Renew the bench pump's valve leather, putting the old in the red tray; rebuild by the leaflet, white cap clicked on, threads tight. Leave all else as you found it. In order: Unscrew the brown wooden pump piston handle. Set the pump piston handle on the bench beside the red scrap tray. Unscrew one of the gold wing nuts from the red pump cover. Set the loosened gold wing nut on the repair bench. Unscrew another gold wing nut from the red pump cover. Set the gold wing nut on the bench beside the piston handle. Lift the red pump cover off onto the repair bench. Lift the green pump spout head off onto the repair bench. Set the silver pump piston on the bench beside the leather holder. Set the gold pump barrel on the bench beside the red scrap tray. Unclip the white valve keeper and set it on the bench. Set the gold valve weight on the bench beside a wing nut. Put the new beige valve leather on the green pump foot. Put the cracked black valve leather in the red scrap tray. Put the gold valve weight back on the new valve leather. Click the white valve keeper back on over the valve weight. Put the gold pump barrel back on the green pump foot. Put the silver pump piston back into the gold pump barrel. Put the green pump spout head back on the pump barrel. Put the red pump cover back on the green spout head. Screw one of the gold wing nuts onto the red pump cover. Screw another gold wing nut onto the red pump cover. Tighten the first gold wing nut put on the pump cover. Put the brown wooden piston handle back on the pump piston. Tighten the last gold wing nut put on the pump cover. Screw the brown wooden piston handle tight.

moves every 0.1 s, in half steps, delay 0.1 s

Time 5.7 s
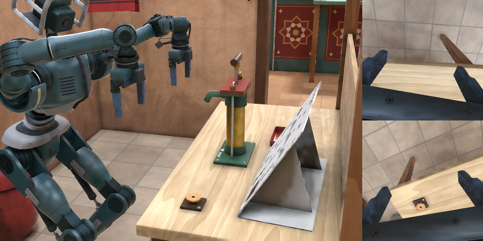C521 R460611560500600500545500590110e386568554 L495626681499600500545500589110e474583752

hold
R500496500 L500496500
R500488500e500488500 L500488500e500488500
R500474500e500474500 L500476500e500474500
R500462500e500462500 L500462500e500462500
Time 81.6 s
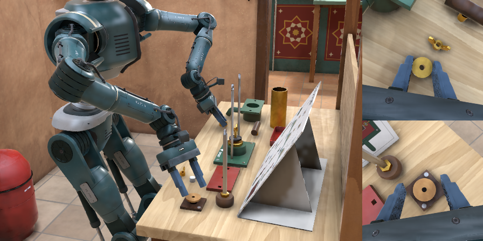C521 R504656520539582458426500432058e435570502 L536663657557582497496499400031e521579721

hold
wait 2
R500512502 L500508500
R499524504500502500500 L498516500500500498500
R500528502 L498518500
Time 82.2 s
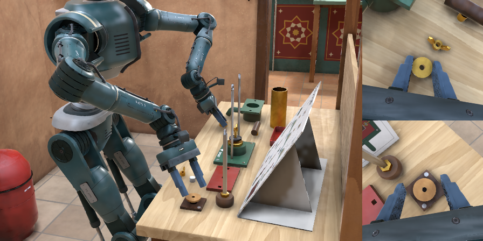C521 R504657520539582458426500432058e436570502 L536663657557582497496499400031e521579721

R502522500 L500512500
R500516500e500516502 L500508500
R500510500e494512499
Re494508499 L500504500
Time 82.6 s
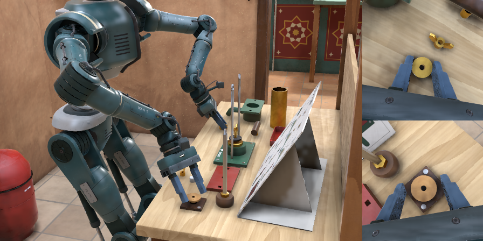C521 R504662520538582457426500433058e438573503 L536666657558582497496499400031e521581720

hold
hold
hold
R500500500500500500468 L500502502500500502519
hold
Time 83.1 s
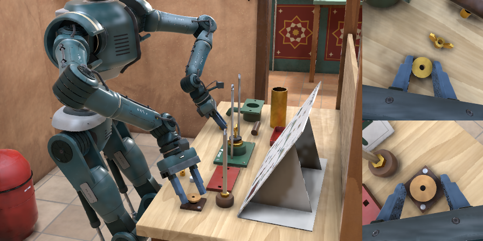C521 R504662520538582457426500433058e437574503 L536666657558582497496499400031e521581720

hold
hold
hold
R502500500
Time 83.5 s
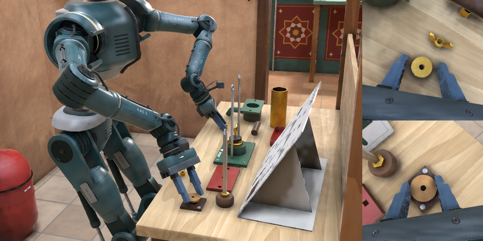C521 R504662520538582457426500433040e437574503 L536666657557582497496499400050e521581720

hold
hold
L500486502502500500508
L500466500
L500432492500502500500
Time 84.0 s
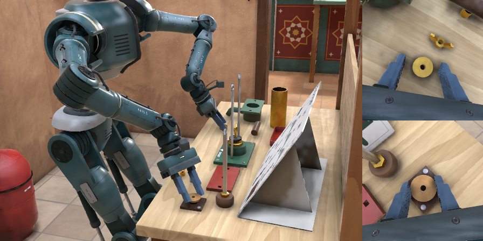C521 R504662520538582457426500433040e437574503 L536664657557582498496500400058e521581721

L493408482500506500500
L483398458500512500500
L472398432500516500500e524448458
L465416406500516500500
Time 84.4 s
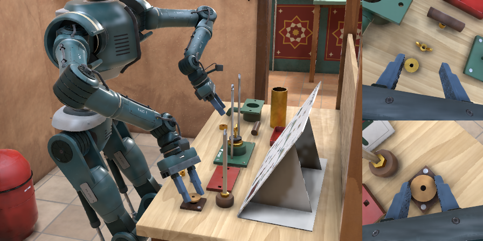C521 R504662520538582457426500433040e437574503 L533643649557582493488499401058e523569719

L460434391502518500500
L462452379502518500500
L467466374500516500500
L477484372498514500500
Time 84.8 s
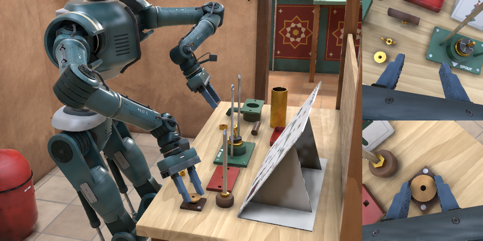C521 R504662520538582457426500433040e437574503 L526632625555582487476501403058e529566696

L493500377500512500500
L527522401500508500500
L556538427
L574546453
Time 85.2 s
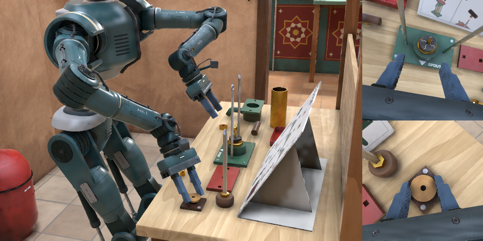C521 R504662520538582457426500433040e437574503 L530635604555582484471501404058e529569678

L572544473
L556534486
L536524493
L519512497
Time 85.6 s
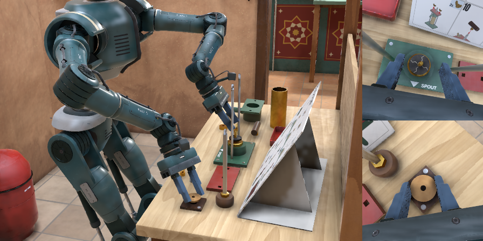C521 R504662520538582457426500433040e437574503 L540642599554582484471501404058e529572677

hold
hold
hold
L500520502
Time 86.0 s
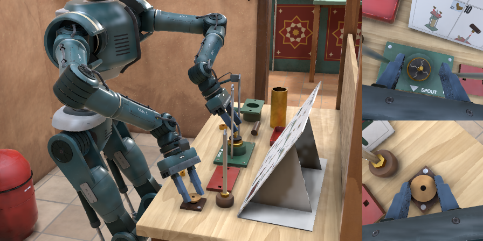C521 R504662520538582457426500433040e437574503 L542643599555582483470500404058e529573677

L500540502
L500546502
L500536500
L500524500
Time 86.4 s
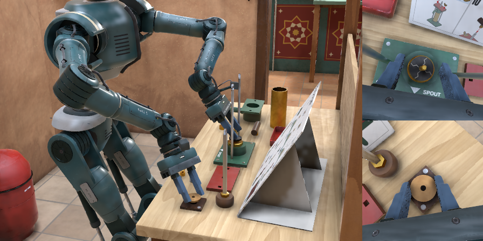C521 R504662520538582457426500433040e437574503 L542651600555582483470500404058e528577676

L500516500
L500508500
hold
hold
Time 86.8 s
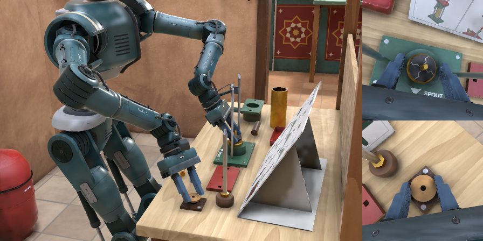C521 R504662520538582457426500433040e437574503 L542653599555582483471500404058e528579676

L500500500500500498468
hold
L500500500500500500500
L500500500
hold
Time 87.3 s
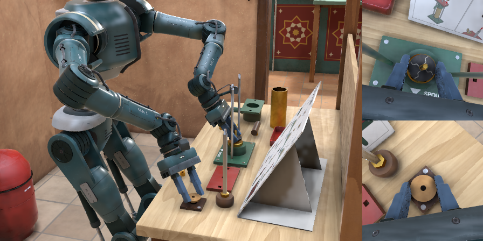C521 R504662520538582457426500433040e437574503 L542653599555582483470501404042e528579676

hold
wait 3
R500490500 L500484502e502484498
R500480502 L500466502
R502470511500498500500 L500444502
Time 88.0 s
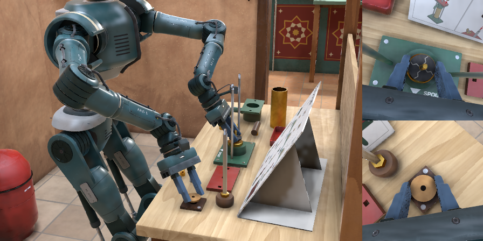C521 R504662520538582457426500433040e437574503 L542652599555582483470500404041e528578676

R503466525500496500500 L495432503
R509464549500492502500 L476438510
R515466570502488502500 L450452517
R520468587502484502500 L429472533
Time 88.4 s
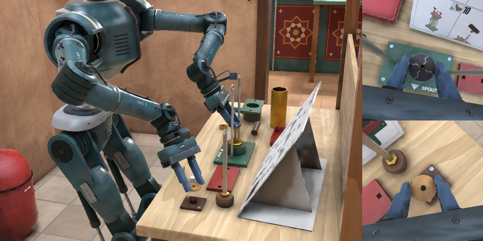C521 R505655525539582459428500431040e437572502 L540640600555582483470500404041e529570678

R521470595502480500500 L420484556
R522474600500478500500 L434492589
R522476600500476500500e568494527 L458492616
R522476602502474500500 L483492633
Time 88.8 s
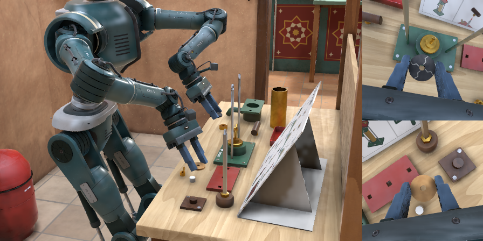C521 R509649544544583465438500422040e448572506 L525635612555582483470501405041e530569684

R522476602502474500500 L501492636500500500500
R522478602500476500500 L531498618
R524480600500476500500 L560506591e460478627
R526480599500478498500 L594518550e468478582
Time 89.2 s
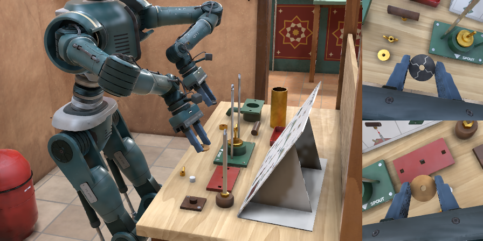C521 R514644566549583474453500412040e463571514 L525634638555582483470500405041e526565711

R530480599500480498500 L617524514e485488536
R532480598498482498500 L630530482502502500500
R537480595500484498500 L629530461
R541484585 L623534450
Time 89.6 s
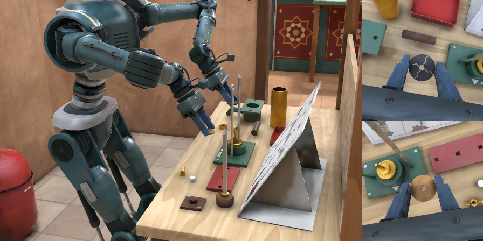C521 R520639586553582481466500406040e477571526 L547638643555582483470500405041e522562720

R548484570500496500500 L623532444
R553488543 L619536443
R556494519 L617538443
R560504495 L599542449
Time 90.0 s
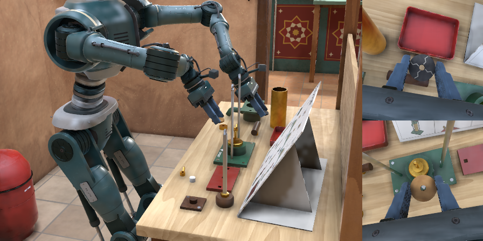C521 R531636601554582483470499405040e487571540 L576647631555582483470501405041e528568702

R560512485 L581540458
R545524486 L550536473
R526532491 L525528484
R511530496 L507518493
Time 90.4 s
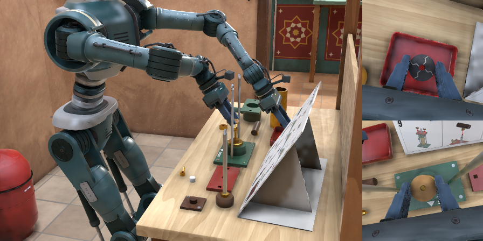C521 R541639599554582483470500404040e487572541 L590653624555582483469500405041e529573692

R504520499
R500510500
hold
hold
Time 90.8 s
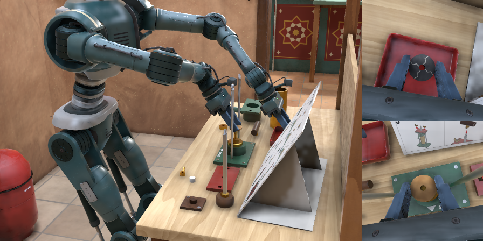C521 R542644599554582483471500404040e487574541 L591655624555582483469500405041e529575691

R500500500
hold
R500504500 L500504500500502500500
R498510500500502500500 L500510502
R498512500 L500512502
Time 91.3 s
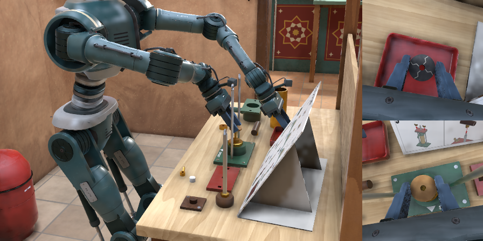C521 R542644599554582483470500404040e487575541 L591656623555582482469500405041e529575691

R500512500 L500512502
R500510500 L500510500
R500512500 L500512500
R500512500 L500512500
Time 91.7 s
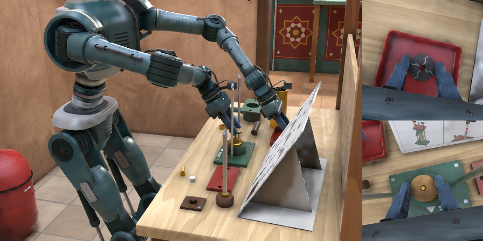C521 R542647598554582483470500405040e487576542 L591659624555582482469500405041e529577690

R500512500 L500512500
R500510500 L500510500
R500510500 L500512500
R500510500 L500512500
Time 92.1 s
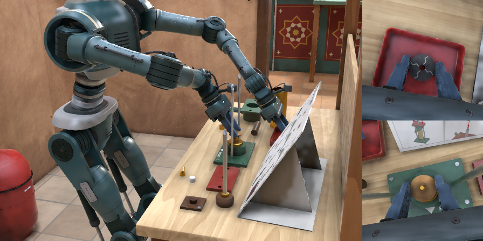C521 R542649598554582483470500405039e487578542 L591661624555582482469500405041e528578690

R500512500 L498512500
R500512500 L498510500
R500512500 L500512500
R500512500 L502512500
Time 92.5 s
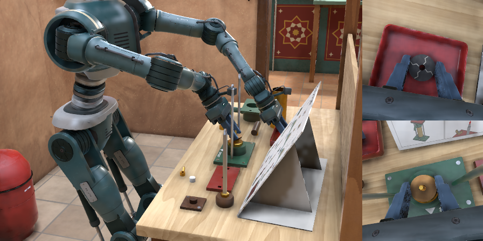C521 R542652598554582483470500405039e487579543 L591664624555582482469500405041e528580689

R500510500 L500510500
R500506500 L500506500
hold
hold
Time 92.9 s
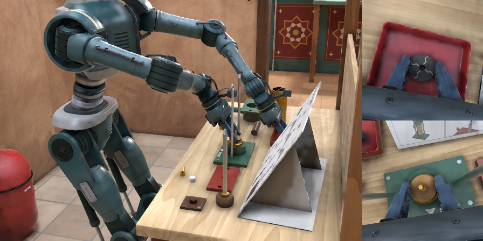C521 R542653599554582483470500405039e487580543 L591665624555582482469500405041e528581688

hold
R500502500500500500519 L500500500500500500517
hold
R500500500
hold
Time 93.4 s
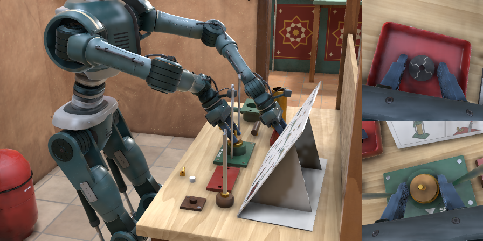C521 R542653599554582483470500405058e487580543 L591665624555582482469500405058e528581688

hold
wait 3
R500492500
R500476500
R500472500
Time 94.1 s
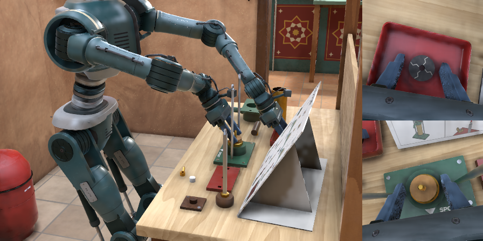C521 R542652599554582483470500405058e487579542 L591665624555582482469500405058e528581688

hold
hold
hold
R489494504500500500478 L500484500500500500492
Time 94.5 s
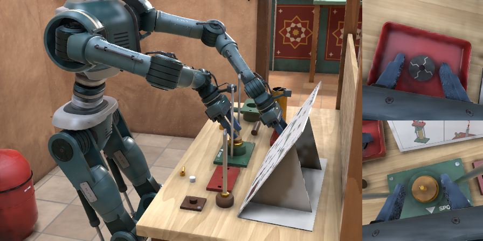C521 R542649598554582483470500405058e487578542 L591665624555582482469500405058e528581688

R472486509 L498468500
R448474515 L498450502
R430470517 L489446506500498500500
R423474500 L463452522500494500500
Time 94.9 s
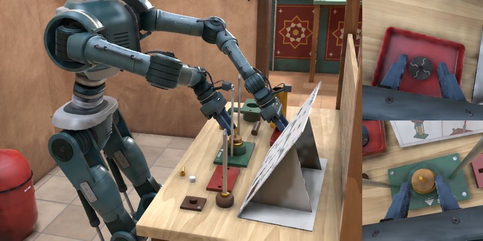C521 R536646600555582483470500405036e486577541 L591659624555582482469500405050e529577691

R424486471 L431468542500492500500
R429504434500506502500 L408484558500488500500e493476572
R435518402500512502500e443496424 L392494567500484502500
R446528386500518500500 L385504570500482502500
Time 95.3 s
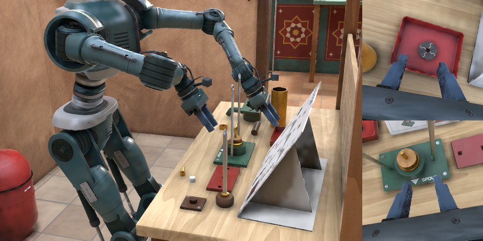C521 R519643592554582481467500405036e478576529 L576652633556581486475500403050e527570706

R454532379500522500500 L382508573500480502500
R457540382500524500500 L382516573500480500500
R461540385500522500500 L389518571500482500500
R465544404500516500500 L401524561500486500500
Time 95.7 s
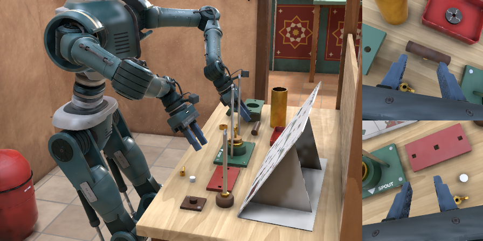C521 R510650568551582474453500412036e461576513 L551653648557582493488500401050e522573719

R475542426500512500500 L422528548502488500500
R484538454498508500500 L449530531
R492528476 L472526519500496502500
R497516493500502502500 L490516508
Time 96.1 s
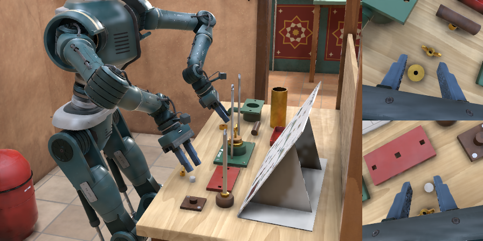C521 R505658554549582470447500415036e453578509 L538658656558582497495500400050e520578722

R500504498
R502500500500500500500
hold
hold
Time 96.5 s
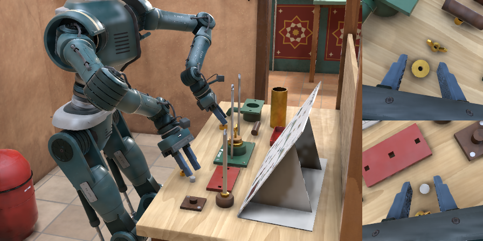C521 R505660553548582469446500416036e453579509 L536660657557582497496500400050e519579723

R500512502 L498514498
R500524502e509508506 L498526498
R498528500e509510508 L498530500502500500500
R500522500 L500522502
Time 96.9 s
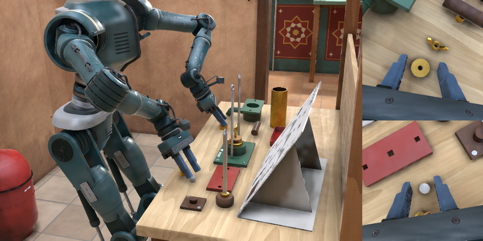C521 R505663554548582469446500416036e454580510 L536663657557582497496500400050e520581721

R498516500 L500516500
R500512500 L500512500
hold
hold
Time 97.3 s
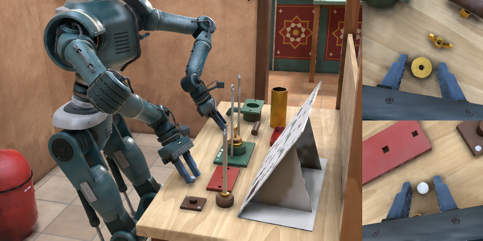C521 R505666554548582469446500416036e455581511 L536666657557582498496500400050e520582721

hold
R500500500500500500470 L500500500500500500467
hold
hold
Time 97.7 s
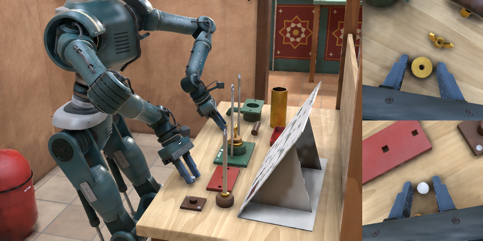C521 R505666554548582469446500416024e455581511 L536666657557582498496500400038e520582721

hold
hold
hold
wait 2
L500484500
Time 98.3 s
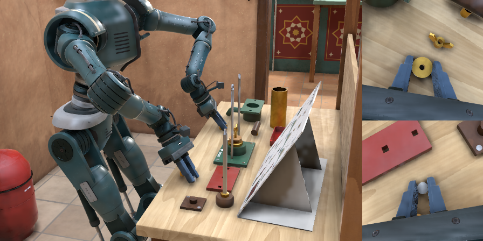C521 R505666554548582469446500416017e455581511 L536666657557582498496500400031e520582721

L497466493
L492446466500506500500
L482434434500512500500
L474430401500516500500e534478425
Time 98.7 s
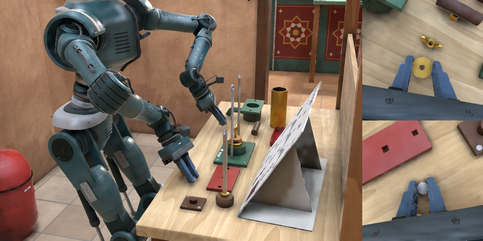C521 R505666554548582469446500416017e455581511 L535658653557582496493500400031e520580720

L469434382500520500500e537478401
L467438372500522500500
L470442370500522500500
L480446370500520500500
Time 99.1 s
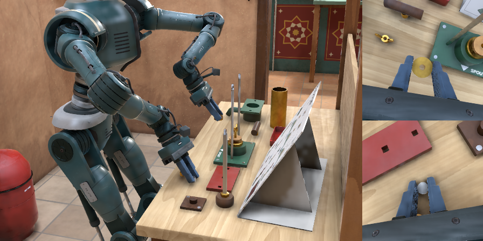C521 R505666554548582469446500416017e455581511 L528643625556582488477501403031e528575696

L495448373498514500500
L526462395498508500500
L553480424
L568506452
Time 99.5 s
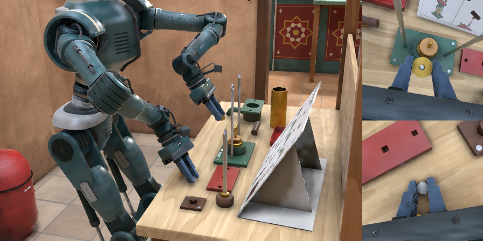C521 R505666554548582469446500416017e455581511 L533636603555582484470501405031e529572680

L564526473
L541536487
L517532497
L504522503
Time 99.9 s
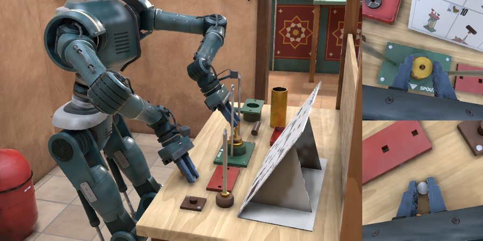C521 R505666554548582469446500416017e455581511 L541641599555582483470500405031e529574678

hold
hold
hold
hold
L500504500
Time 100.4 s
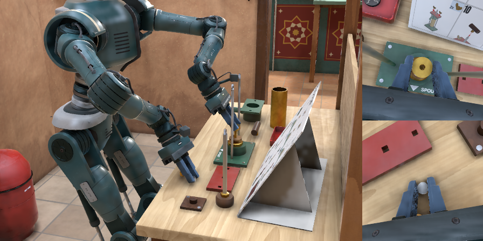C521 R505666554548582469446500416017e455581511 L542643599555582483470500405031e528575678

L500508500502500500500
L500512500
L500510500
L500510500
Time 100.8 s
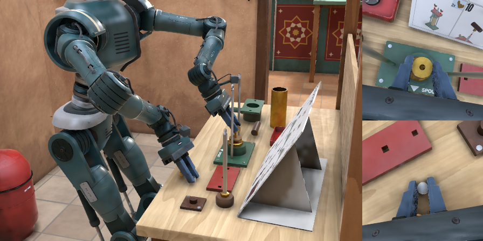C521 R505666554548582469446500416017e455581511 L542645599555582484470501405031e528576678

L500512500
L500512500
L498512500
L498510500
